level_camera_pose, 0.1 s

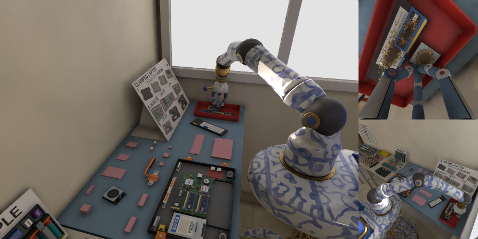R 216 572 1150, -3 100 0, 21 1 98, 2, tips 0 -10 146, 8 4 146, -8 4 146. Base. Camera 1401, 0 50 87, 100 0 0
R554643538497600500521501598002t500500500i500500500m500500500 B500500500

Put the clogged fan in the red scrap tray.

R554644537497600500521501598007t500498500i502501500m498501500
